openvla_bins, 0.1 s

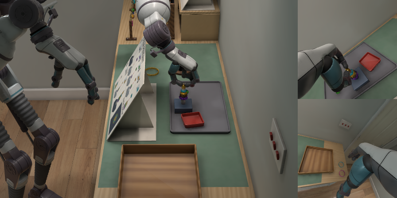R -218 -29 1349, 2 83 56, 85 28 -44, 119, tips 21 -14 152, 30 130 154, 6 130 155. L 146 -54 1915, 2 83 55, -99 -7 14, 1, tips 23 -42 133, 27 -72 135, 9 -56 80. Base. Camera 1150, -2 -83 -56

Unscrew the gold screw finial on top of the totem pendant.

128 128 128 128 128 128 255 128 128 128 128 128 128 128 128 128 127 128 129 127 92 103 0 128 128 128 128 128 128 128 128 128 128 128 128
